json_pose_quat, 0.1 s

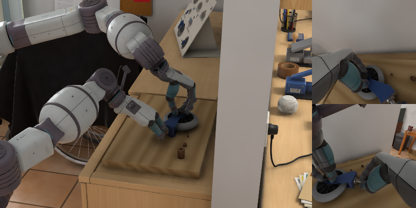R 843 -123 61, 40 41 -82, 71 -71 0, 4, tips 22 45 153, 30 67 154, 6 70 154. L 910 -18 90, -1 1 -100, -83 -55 0, 19, tips 22 -38 153, 30 -79 154, 6 -76 153. Camera 984 -1634 916, -9 89 -45, 100 10 0
{"right": {"position": [0.843, -0.123, 0.061], "rotation": [0.116, -0.881, -0.365, -0.277], "gripper": 0.004, "thumb": [0.022, 0.045, 0.153], "index": [0.030, 0.067, 0.154], "middle": [0.006, 0.070, 0.154]}, "left": {"position": [0.910, -0.018, 0.090], "rotation": [0.002, -0.880, 0.474, 0.005], "gripper": 0.019, "thumb": [0.022, -0.038, 0.153], "index": [0.030, -0.079, 0.154], "middle": [0.006, -0.076, 0.153]}}

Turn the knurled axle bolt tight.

{"right": {"position": [0.843, -0.123, 0.060], "rotation": [0.115, -0.882, -0.365, -0.276], "gripper": 0.000, "thumb": [0.022, 0.056, 0.150], "index": [0.030, 0.063, 0.153], "middle": [0.006, 0.065, 0.151]}, "left": {"position": [0.910, -0.017, 0.091], "rotation": [-0.003, -0.763, 0.647, 0.002], "gripper": 0.004, "thumb": [0.026, -0.072, 0.139], "index": [0.029, -0.055, 0.145], "middle": [0.006, -0.068, 0.150]}}
